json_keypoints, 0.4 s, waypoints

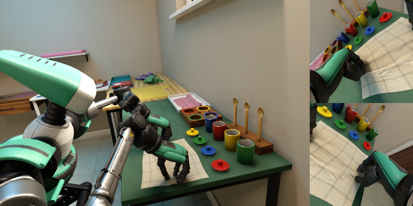R 536 -167 795, 3 1 -100, 100 1 3, 14, tips 15 18 124, 21 45 124, 4 50 124, -13 47 121, -28 50 109. L 534 28 793, 2 0 -100, -100 0 -2, 0, tips 15 -38 120, 20 -47 122, 4 -50 122, -13 -50 121, -28 -52 109. Base. Camera 441 -627 1189, 11 94 -31, 98 -15 -11
{"right": {"points": [532.8, -167.4, 915.2, 518.9, -166.8, 794.8, 553.0, -166.4, 795.7], "thumb": [14.6, 18.4, 124.2], "index": [20.6, 45.3, 123.8], "middle": [3.8, 49.7, 124.5], "ring": [-12.8, 46.9, 121.2], "little": [-28.1, 49.7, 108.8]}, "left": {"points": [531.2, 28.3, 912.9, 523.7, 27.9, 792.7, 543.7, 27.9, 793.2], "thumb": [15.5, -37.7, 120.4], "index": [20.4, -46.9, 122.2], "middle": [4.0, -49.6, 122.3], "ring": [-12.9, -50.1, 121.2], "little": [-27.8, -52.0, 109.1]}, "base": [0.0, 0.0, 0.000]}

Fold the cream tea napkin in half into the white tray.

{"right": {"points": [534.3, -167.8, 911.0, 528.0, -167.3, 790.8, 548.0, -167.1, 791.4], "thumb": [16.9, 50.9, 116.2], "index": [19.6, 34.3, 118.9], "middle": [5.1, 39.8, 122.0], "ring": [-12.8, 46.8, 121.2], "little": [-27.9, 49.4, 108.7]}, "left": {"points": [532.8, 28.0, 908.4, 525.3, 27.6, 788.3, 545.3, 27.7, 788.7], "thumb": [17.3, -52.0, 116.2], "index": [19.1, -34.1, 118.5], "middle": [5.0, -40.2, 121.7], "ring": [-12.8, -46.5, 121.1], "little": [-27.2, -49.0, 108.8]}, "base": [0.3, 0.0, 0.000]}
